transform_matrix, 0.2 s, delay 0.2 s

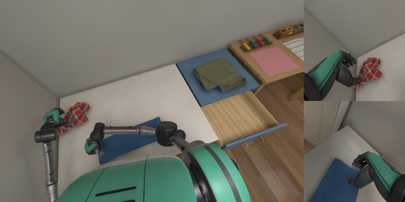R 352 246 860, 1 -9 -100, -5 99 -9, 43, tips 15 18 124, 21 76 126, 4 76 125, -13 77 122, -28 79 109. L 536 354 1023, 33 8 -94, -92 -19 -34, 47, tips 15 -16 125, 21 -77 125, 4 -78 125, -13 -78 122, -28 -80 109. Base. Camera 50 -70 1714, 51 -9 -86, -31 -95 -9
right matrix: -0.998 -0.055 0.005 0.352 -0.055 0.994 -0.089 0.246 0.000 -0.089 -0.996 0.860; gripper: 0.043; thumb: 0.015 0.018 0.124; index: 0.021 0.076 0.126; middle: 0.004 0.076 0.125; ring: -0.013 0.077 0.122; little: -0.028 0.079 0.109
left matrix: 0.208 -0.921 0.328 0.536 -0.978 -0.194 0.076 0.354 -0.006 -0.337 -0.942 1.023; gripper: 0.047; thumb: 0.015 -0.016 0.125; index: 0.021 -0.077 0.125; middle: 0.004 -0.078 0.125; ring: -0.013 -0.078 0.122; little: -0.028 -0.080 0.109
base: 0.000 0.000 0.000

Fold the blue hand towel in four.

right matrix: -0.998 -0.055 0.005 0.351 -0.056 0.994 -0.089 0.247 0.000 -0.089 -0.996 0.852; gripper: 0.044; index: 0.021 0.077 0.125; middle: 0.004 0.077 0.125; ring: -0.013 0.076 0.122
left matrix: 0.208 -0.921 0.328 0.536 -0.978 -0.194 0.076 0.354 -0.007 -0.337 -0.942 1.023; middle: 0.004 -0.078 0.126; ring: -0.013 -0.077 0.122; little: -0.028 -0.080 0.110
